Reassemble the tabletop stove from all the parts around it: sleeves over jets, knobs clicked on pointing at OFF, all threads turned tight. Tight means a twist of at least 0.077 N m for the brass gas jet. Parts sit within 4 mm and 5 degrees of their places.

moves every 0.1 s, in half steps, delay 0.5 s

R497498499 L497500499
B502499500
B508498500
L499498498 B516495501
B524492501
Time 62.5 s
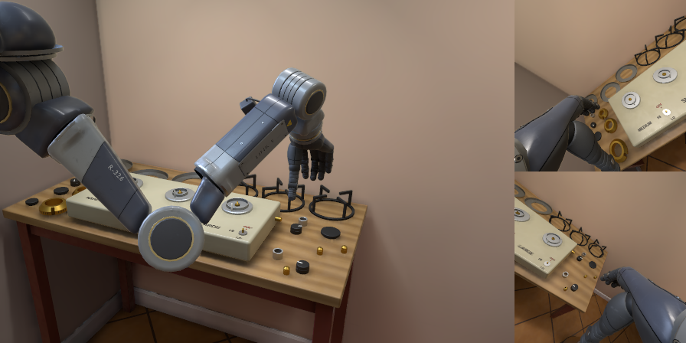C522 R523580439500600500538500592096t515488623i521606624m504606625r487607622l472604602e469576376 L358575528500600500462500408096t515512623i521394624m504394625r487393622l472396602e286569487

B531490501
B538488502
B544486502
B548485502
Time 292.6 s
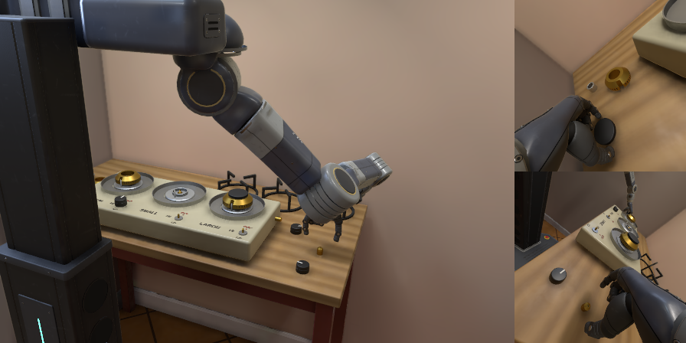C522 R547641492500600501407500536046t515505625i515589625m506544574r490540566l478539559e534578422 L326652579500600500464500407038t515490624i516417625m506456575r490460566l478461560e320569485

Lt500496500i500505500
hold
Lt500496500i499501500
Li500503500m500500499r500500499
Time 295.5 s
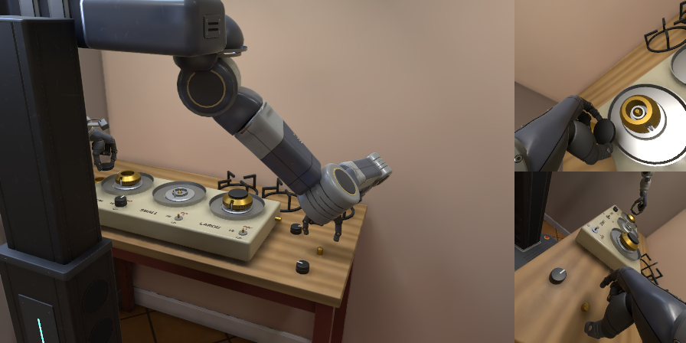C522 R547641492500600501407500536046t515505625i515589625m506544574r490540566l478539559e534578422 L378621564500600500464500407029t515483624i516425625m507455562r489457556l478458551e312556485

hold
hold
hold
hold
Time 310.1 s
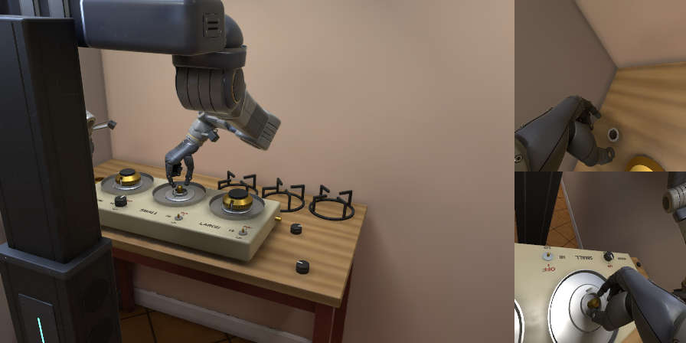C522 R441627541501600500409501458013t515527625i515567625m506543574r490541566l478540559e499565491 L340640611500600500549500413039t515491624i515416626m506456574r490460566l478460559e335566513

hold
hold
hold
R504498494
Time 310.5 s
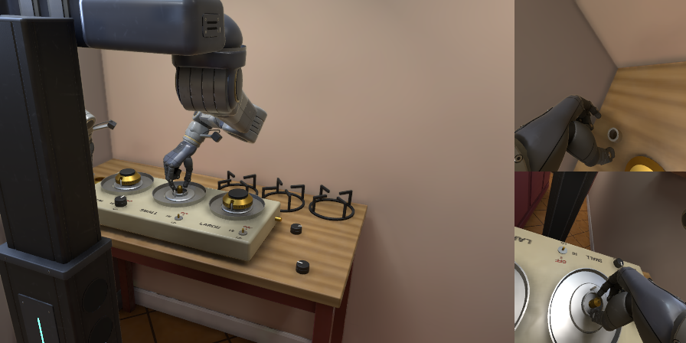C522 R440629541500600501423501437013t515527625i515567625m506543574r490541566l478540559e493563494 L340640611500600500549500413039t515491624i515416626m506456574r490460566l478460559e335566513

hold
hold
hold
R499498496500504500500t500504500i500498500
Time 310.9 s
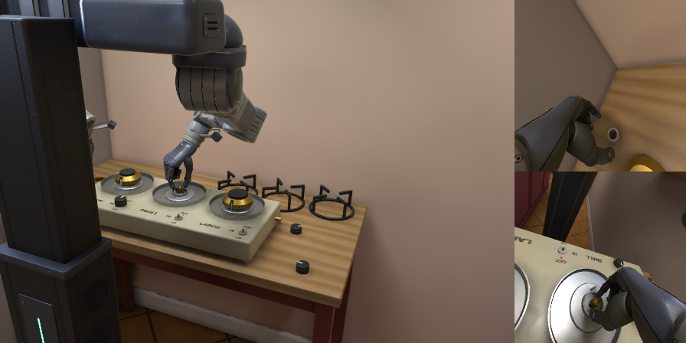C522 R440629541500600501422501437013t515527625i515567625m506543574r490541566l478540559e492563494 L340640611500600500549500413039t515491624i515416626m506456574r490460566l478460559e335566513

R497498497498508501500t500506500i500496500
R499500498498510501500
R501500497500510500500t500505500i500496500
R500498496501516502500t500500499i500496500
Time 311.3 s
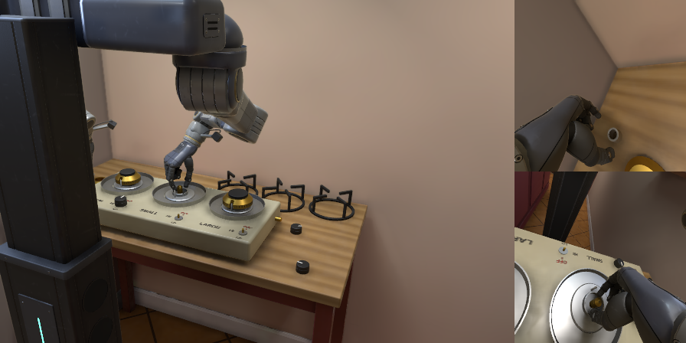C522 R441629541500600501422501437013t515527625i515567625m506543574r490541566l478540559e493563494 L340640611500600500549500413039t515491624i515416626m506456574r490460566l478460559e335566513

R500498496501530502500i500496500e533512485
R500500496500560500500i501495500
R503500497501588497500i500499500
R503500497502598499500t501508498i501494498m500500499l501500500e572544431
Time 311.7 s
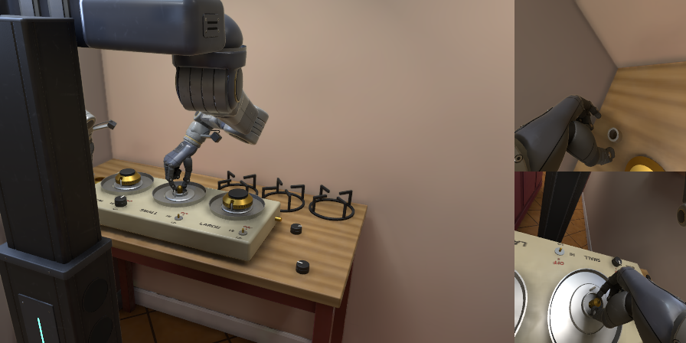C522 R440629541500600500420500441007t515531625i515564625m506543574r490541566l478540559e493563494 L340640611500600500549500413039t515491624i515416626m506456574r490460566l478460559e335566513

R503498497501598502500t502515496i502487495m501500497r500500497l501500498
R501498497501596502500t502519494i503481492
R501498497500592500500m500500497r500500497l501500497
R501498497500588500500m500500497r500500497
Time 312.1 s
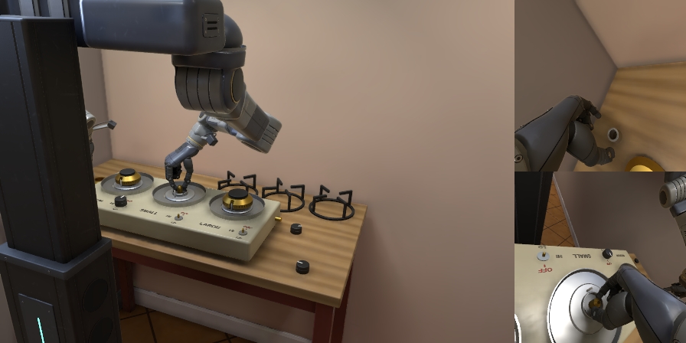C522 R440629541500600500404500472006t514530624i516560626m506543574r490541566l478540559e502567489 L340640611500600500549500413039t515491624i515416626m506456574r490460566l478460559e335566513

R501498497500586500500m500500497l501500498
R501498497500590500500i503482493m500500497r500500497l500500498
R501498497500598500500m500500497r500500497l500500498
R501498497500604500500
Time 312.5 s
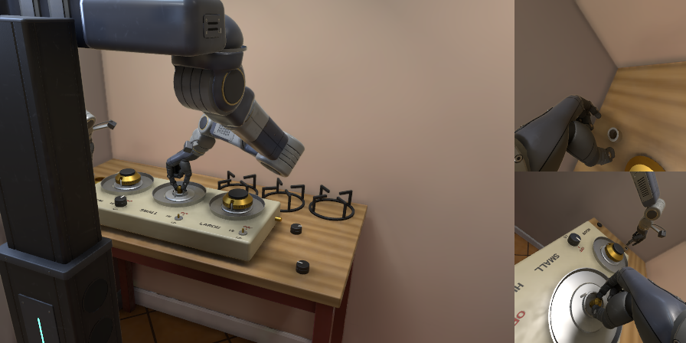C522 R440629541500600500409500542003t515534623i516560625m507543572r490541563l479540557e514576474 L340640611500600500549500413039t515491624i515416626m506456574r490460566l478460559e335566513

R501498497499608498500t503517494m500500497r500501497l500501498e427520515
R503498497499610498500
R503498497501610497500m500500497l500501498e420490552
R502498495501608497500
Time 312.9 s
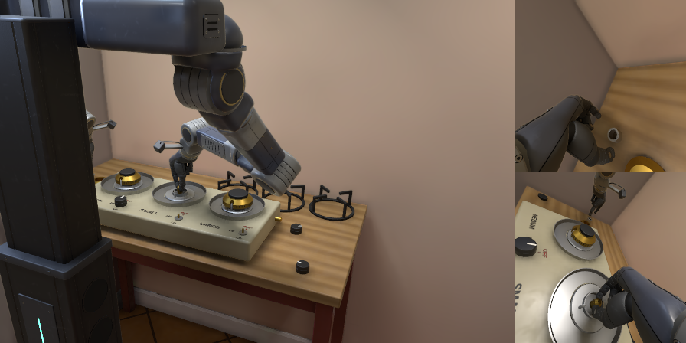C522 R440629541500600500455500589003t514534624i516560625m507544568r490540560l479540555e512585466 L340640611500600500549500413039t515491624i515416626m506456574r490460566l478460559e335566513

R500498496499606498500m500501498r499501499l500501499
R500498496499602498500
R500496496500596500500e421460545
R500496496500588500500
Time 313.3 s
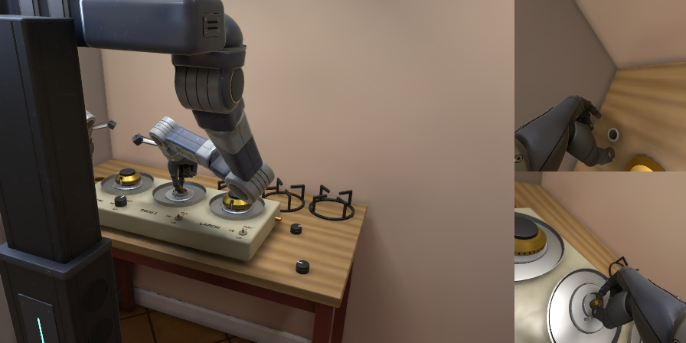C522 R440629541499600500532501595003t514534624i516560625m507544565r490541557l479541552e497590467 L340640611500600500549500413039t515491624i515416626m506456574r490460566l478460559e335566513

R500496496500582500500
R500496496500580500500
R500496496501576502500
R500498496501560502500
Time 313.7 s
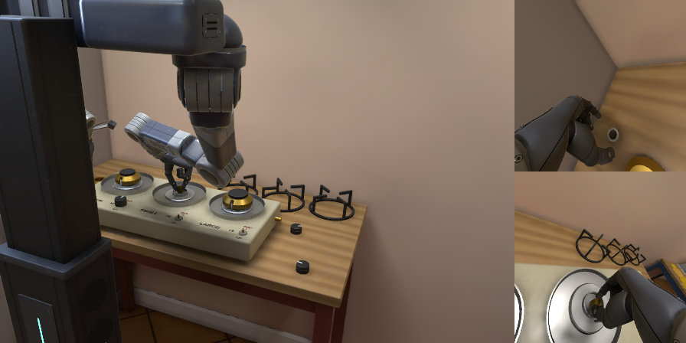C522 R440629541500600500585500552003t515534624i516560625m507544563r490542556l478541551e478586478 L340640611500600500549500413039t515491624i515416626m506456574r490460566l478460559e335566513

R500498496500530500500
R499496496500508500500
hold
hold
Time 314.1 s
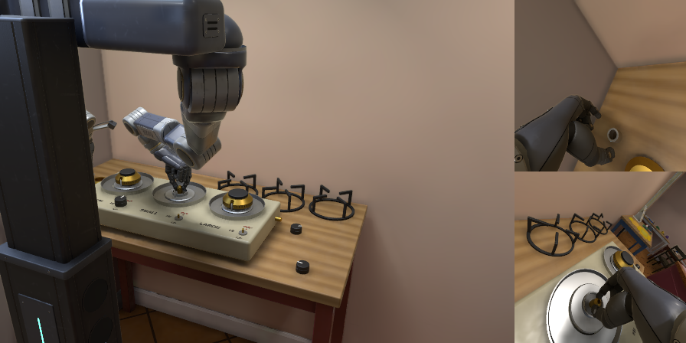C522 R441629541500600500600500491004t515534624i516560625m507545563r490542556l478542551e464577485 L340640611500600500549500413039t515491624i515416626m506456574r490460566l478460559e335566513

R500494496501496502500t500510497i502490497
R500492496501494502500t500501500i500499500
R499486498501490502500t500499500i500501500
R502482499501480502500t499497500i499502500
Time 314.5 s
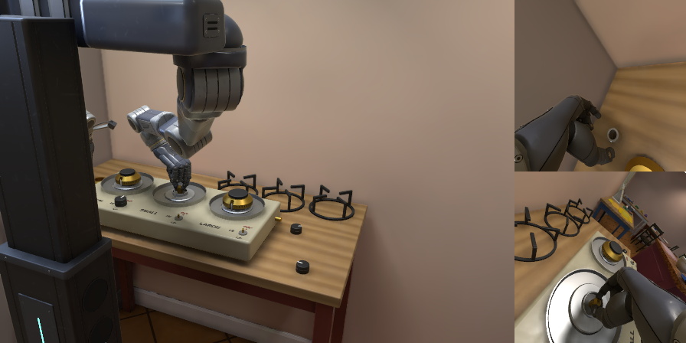C522 R440629541501600500593499463004t516534624i516560625m507545563r490542556l478542551e458571487 L340640611500600500549500413039t515491624i515416626m506456574r490460566l478460559e335566513

R504488500503446501500t500496500i500503499
R504498499502412499500t500496500i500504500m500500502r500499502l500499501e563548476
R503502497500396500500t499497500i500504500m500499505r500500504l501498503
R503500497500394500500t499497500m500499504r500499503l501498505
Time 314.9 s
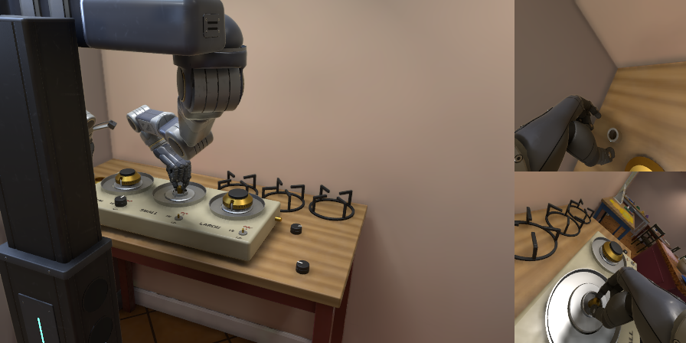C522 R440629541500600499594499465005t517533624i516561625m507545563r490542556l478542551e458572487 L340640611500600500549500413039t515491624i515416626m506456574r490460566l478460559e335566513

R501500497500394500500m500499507r500499506l500499503
R499498496500394500500m500500504l500500502e587530460
R500498496500394500500m499501504r500500504l500500502
R501500497500394500500m499500502r500500502
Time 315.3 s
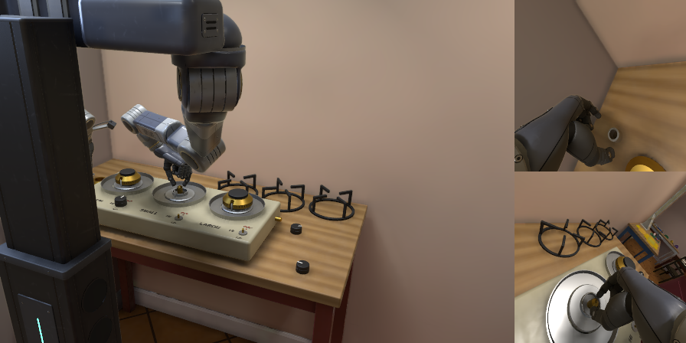C522 R440626541500600500599500513010t516529624i515565625m507545564r490541557l478541552e467578484 L340640611500600500549500413039t515491624i515416626m506456574r490460566l478460559e335566513

R501500497500394500500m500500502r500500502e576510453
R501498497500394500500m500500502r500500502l501500502
R501498497501394502500m500500502e572482481
R502498499501396502500m500500502
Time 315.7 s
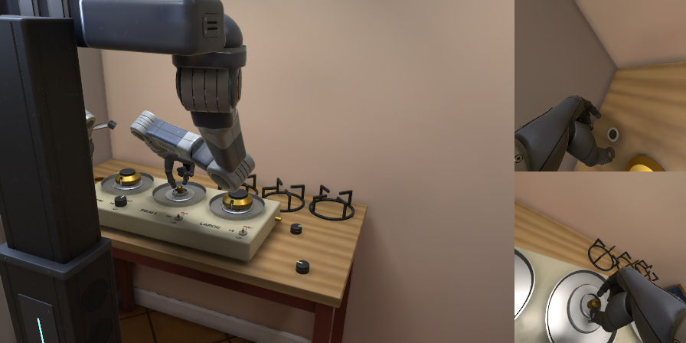C522 R440627541500600499560500580013t515527624i515567625m507543570r490540563l478540556e485587475 L340640611500600500549500413039t515491624i515416626m506456574r490460566l478460559e335566513

R504498500501400502500l500500501
R504500499498406501500
R504498500498408501500
R503496501498408501500
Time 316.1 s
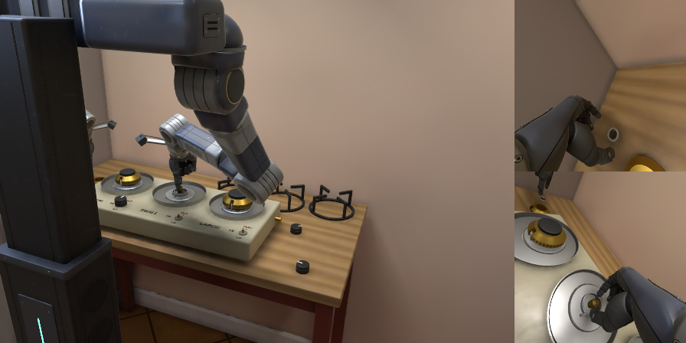C522 R440627541501600499495501600013t515527624i515567625m506543572r490540565l478539558e502590465 L340640611500600500549500413039t515491624i515416626m506456574r490460566l478460559e335566513

R503496501499406503500
R499496498501400502500
R499496498501394502500
R499496498501392502500
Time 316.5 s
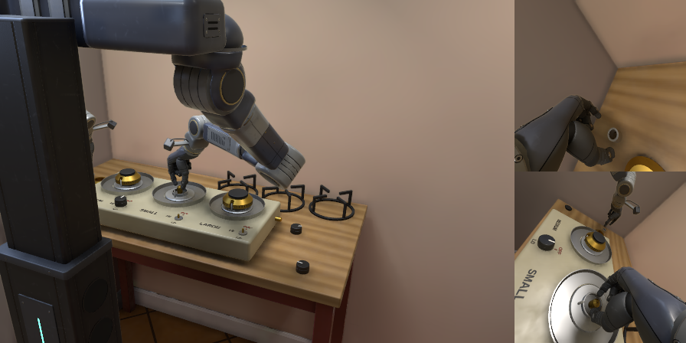C522 R440627540501600500423501563013t515527624i515567625m506543574r490540566l478539559e514581468 L340640611500600500549500413039t515491624i515416626m506456574r490460566l478460559e335566513

R499500498501406502500e413448570
R499510498500434500500
R501514497500462500500
R502508495500484500500
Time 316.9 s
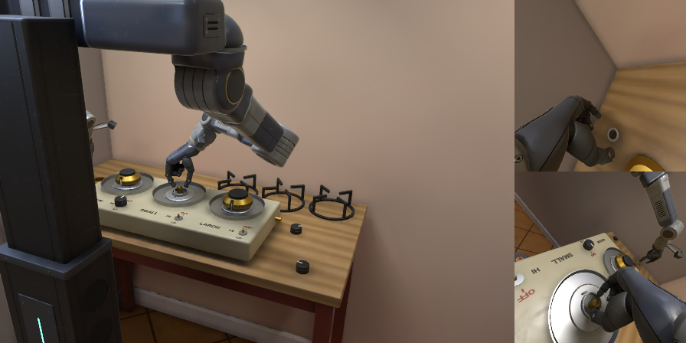C522 R441627541501600500400501496013t515527624i515567625m506543574r490540566l478539559e511572480 L340640611500600500549500413039t515491624i515416626m506456574r490460566l478460559e335566513

hold
hold
hold
R502500499502504499500t500503500i500496500
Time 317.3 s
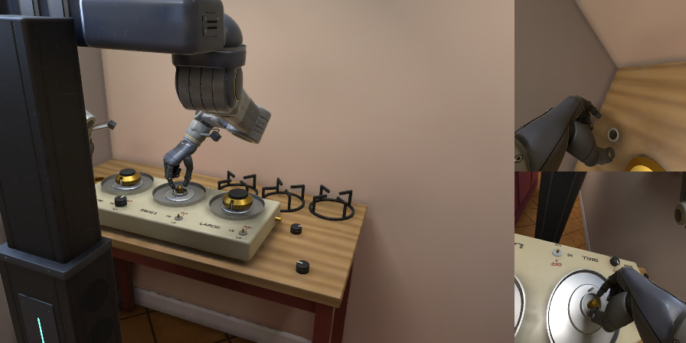C522 R440628541500600500420500440013t515527624i515567625m506543574r490540566l478539559e495563493 L340640611500600500549500413039t515491624i515416626m506456574r490460566l478460559e335566513

R502500499502508499500
R503500497500510500500i500495500
R503498497500510500500t499503501i500495500
R503498497500516500500i500495500
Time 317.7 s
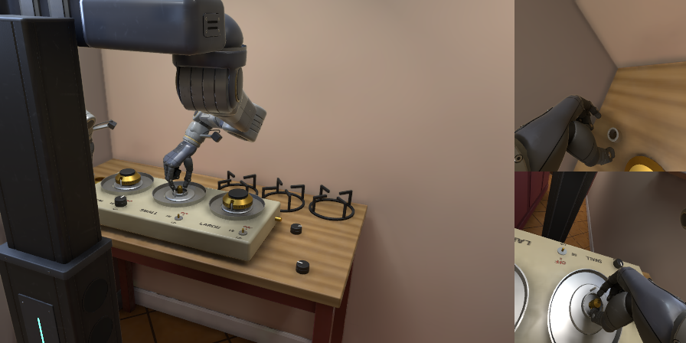C522 R440629541500600500422500437013t515527624i515567625m506543574r490540566l478539559e492562494 L340640611500600500549500413039t515491624i515416626m506456574r490460566l478460559e335566513

R501498497500530500500t500503500i500499500
R501500497502560499500t500505500e560530462
R503500497502588499500t501504499i501495499
R504500494501598502500t501510497i502487496m500500498r500500498l501500499e573542433
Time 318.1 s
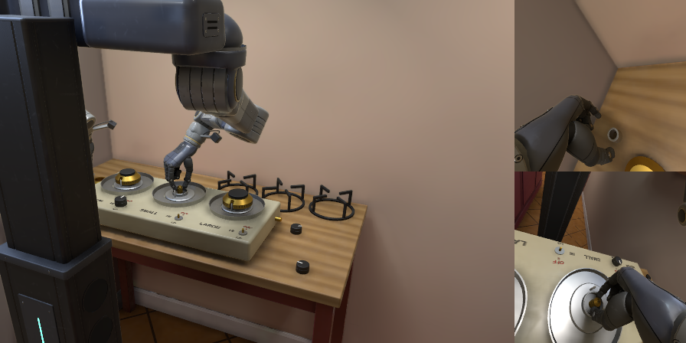C522 R440629541500600500419500442008t516530624i516562625m506543574r490540566l478539559e494563494 L340640611500600500549500413039t515491624i515416626m506456574r490460566l478460559e335566513

R502498495501598502500t502516494i503480493m500500497r500500497l501500497
R501498497500594500500t503518493i504478491m500500497
R501498497500590500500i504478491m500500497r500500497
R500498496500588500500m500500497r500500497l501500498
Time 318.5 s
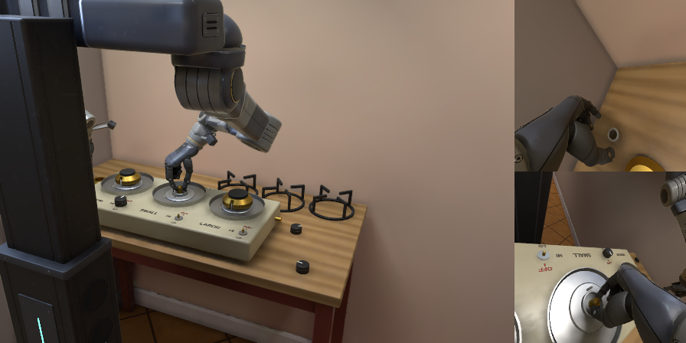C522 R440629541501600500404501472005t515533625i515562626m506543574r490540566l478539559e502567489 L340640611500600500549500413039t515491624i515416626m506456574r490460566l478460559e335566513

R500498496500586500500i502479492m500500497l501501498
R501498497500590500500m500500497r500500497l500500498
R501498497499596498500t503518494m500500497l500500498
R501498497501602497500m500500497r500501497l500500498
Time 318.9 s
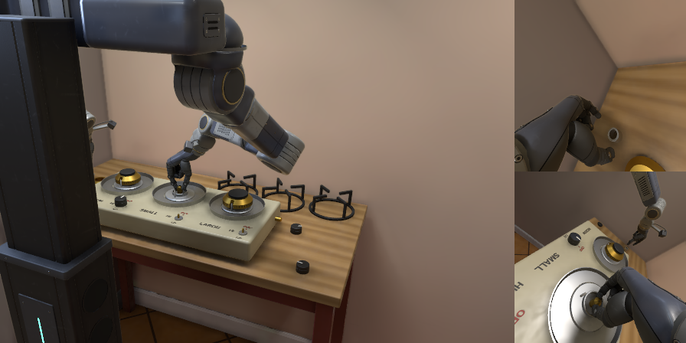C522 R441629541501600500409501542003t514534624i517560626m506544572r490540564l479539557e515575475 L340640611500600500549500413039t515491624i515416626m506456574r490460566l478460559e335566513

R501498497501606497500e429524515
R501498497499610498500m500500497r500501497l500501498
R501498497499610498500
R500498496499610498500e413480557
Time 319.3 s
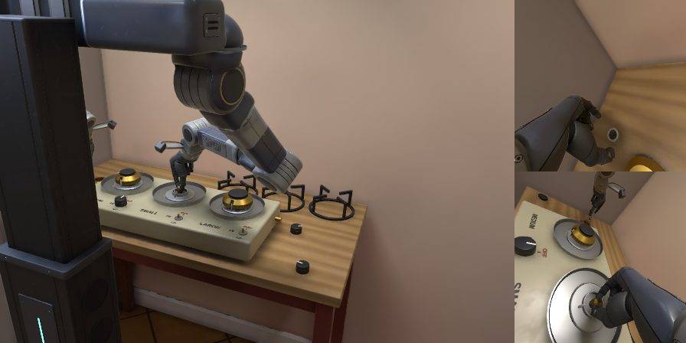C522 R440629541499600499454500589003t515534624i515560626m507544568r490540560l479540554e513583466 L340640611500600500549500413039t515491624i515416626m506456574r490460566l478460559e335566513

R500498496499608496500t503520493m500501498r500501499l500501499
R501496497499602496500
R500496496499596498500
R500496496499590498500t504520493i503481492r499501499
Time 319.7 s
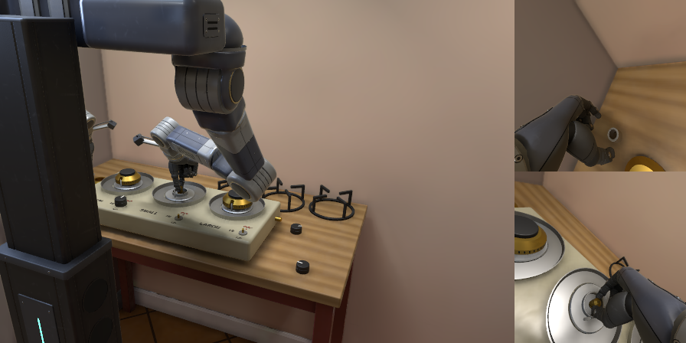C522 R441629541499600499521501598003t514533624i516559626m507544565r490541558l479540552e498590468 L340640611500600500549500413039t515491624i515416626m506456574r490460566l478460559e335566513

R499496496497586499500
R499496496497582499500
R500496496497578499500
R499496496498562501500
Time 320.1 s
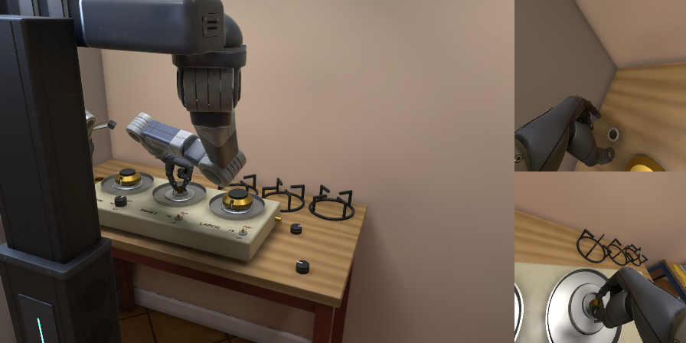C522 R441629541499600500589501546004t514533624i516559626m507545563r490542556l478542551e480585478 L340640611500600500549500413039t515491624i515416626m506456574r490460566l478460559e335566513

R498496494498532501500
Rt506519493
hold
hold
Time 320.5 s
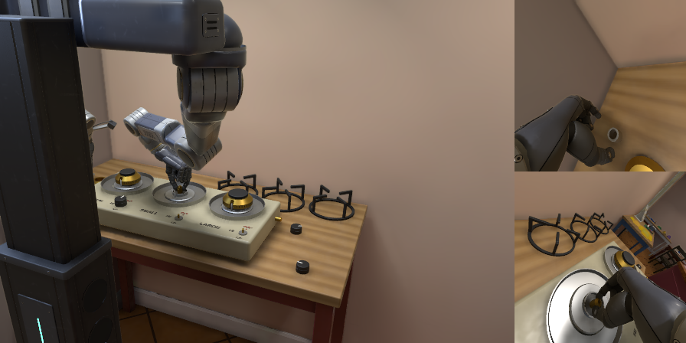C522 R441630541500600500599500485004t513533624i516559625m507545562r490543556l478542551e464577484 L340640611500600500549500413039t515491624i515416626m506456574r490460566l478460559e335566513

R499494496500498500500t503511497i502489496
R499490496500496500500t499501500i500499500
R501486497497490499500t499498500i500501500
R501482497497480499500t500497500i500502500e514502503
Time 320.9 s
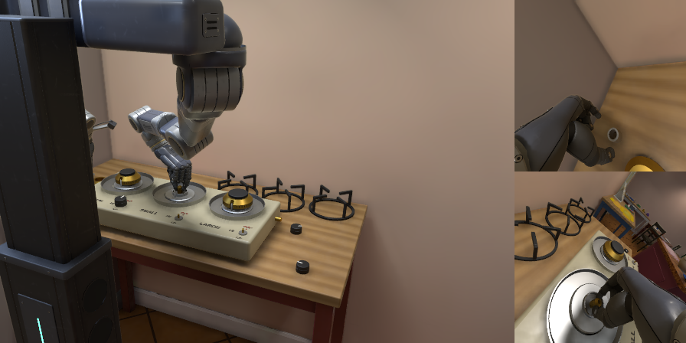C522 R441630541499600500593501464004t513533624i516559626m507545562r490543556l478542551e459571487 L340640611500600500549500413039t515491624i515416626m506456574r490460566l478460559e335566513

R500486496500448500500t500496500i500503500
R500496494500414500500t500495500i499506500m500500502r500499502l500499501
R502500493498396501500t501496500m500499505r500499504l500499504
R500498496500394500500m500497506r500498508l501498506e582542468
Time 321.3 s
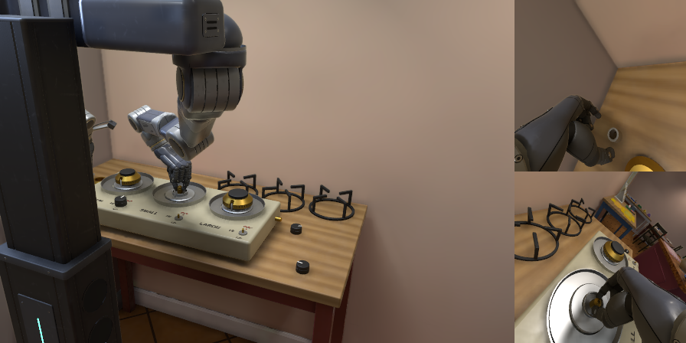C522 R441629541499600501594501466006t513532624i515561626m507545562r490543556l478542551e459572487 L340640611500600500549500413039t515491624i515416626m506456574r490460566l478460559e335566513

R500498496500394500500m500499507l500500504
R499500496500394500500t501500500m500500504r500500504l500500502
R499498496500394500500m500500503r500500502l500500502e585524454
R500498496500394500500m499500502r500500502
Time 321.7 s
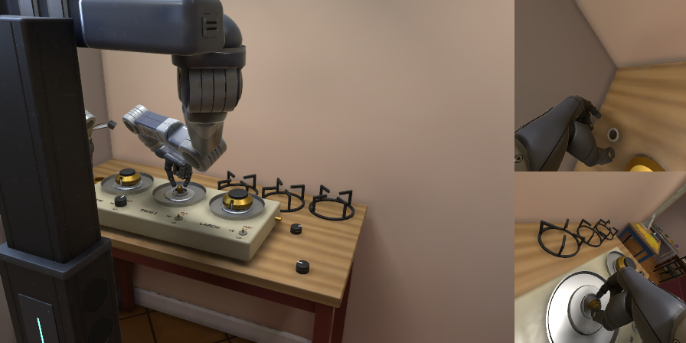C522 R441627541500600500599501512012t513528624i515565626m507545563r490542557l478541551e467578484 L340640611500600500549500413039t515491624i515416626m506456574r490460566l478460559e335566513

R501500497500394500500m499500502e579508455
R501498497500394500500m500500502l501500501
R501498497500394500500m500500502r500500501l501500501e573480483
R502498499501396502500m500501502
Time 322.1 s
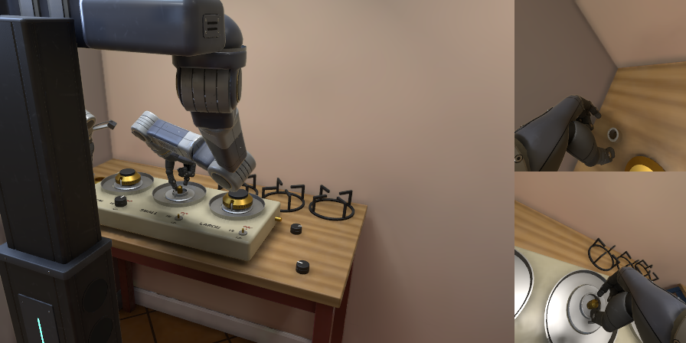C522 R441627541500600499560501580014t514527624i515567626m507543570r490541564l478540556e486587476 L340640611500600500549500413039t515491624i515416626m506456574r490460566l478460559e335566513

R504498500499402503500
R504498500498408501500l500499501
R504498500500412500500
R503498501501412502500
